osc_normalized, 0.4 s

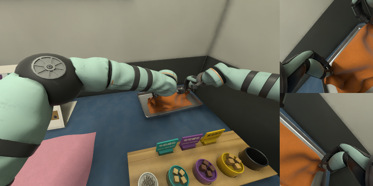R 749 -227 76, 19 5 -98, 96 21 20, 0, tips 16 30 105, 17 42 103, 4 41 101. L 689 -45 76, 19 4 -98, -96 -21 -19, 0, tips 15 -30 105, 18 -43 103, 4 -41 101. Base. Camera 265 4 412, 79 6 -61, 6 -100 -2

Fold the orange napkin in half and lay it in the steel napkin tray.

[0.217, 0.071, -0.218, 0.000, 0.000, 0.000, 1.00, 0.000, 0.000, 0.000, 0.000, 0.000, 0.000, 0.000, 0.000, 0.000, 0.219, 0.072, -0.219, 0.000, 0.000, 0.000, 1.00, 0.000, 0.000, 0.000, 0.000, 0.000, 0.000, 0.000, 0.000, 0.000, 0.000, 0.000, 0.000]
